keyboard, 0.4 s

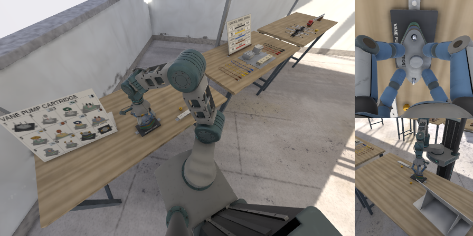R -204 616 417, -1 100 0, 11 0 99, 47, tips 0 -32 155, 32 0 155, 0 33 155, -34 0 155. Base. Camera 717, 0 83 56, 100 0 0

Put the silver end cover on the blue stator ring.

> f1 s1 z23 thumb 0 -34 11 index 47 0 20 middle 0 45 18 ring -44 0 18
